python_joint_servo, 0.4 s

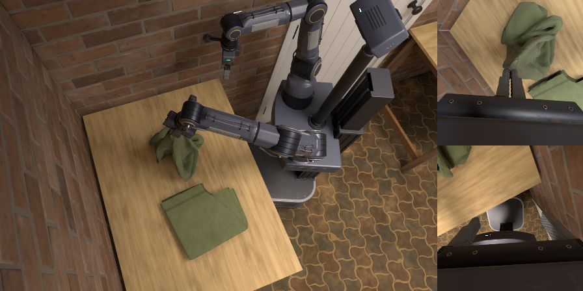R joints -53 23 -34 78 -6 89 21, 435 -96 313, 0 0 -100, 0 -100 0, 110. L joints 3 33 19 55 -25 77 -99, 624 220 307, 32 -15 -94, -89 30 -35, 3. Torso joints 523. Base. Camera 504 750 1448, -4 -39 -92, -100 -4 6
right.servo_j([-0.921, 0.407, -0.590, 1.369, -0.106, 1.555, 0.364])
right.gripper.move(0.110)
left.servo_j([0.052, 0.579, 0.323, 0.954, -0.429, 1.349, -1.727])
left.gripper.move(0.003)
torso.move(0.523)
base.move(0.000, 0.000, 0.000)

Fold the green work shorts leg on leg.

left.servo_j([0.038, 0.473, 0.368, 0.949, -0.375, 1.324, -1.717])
left.gripper.move(0.000)
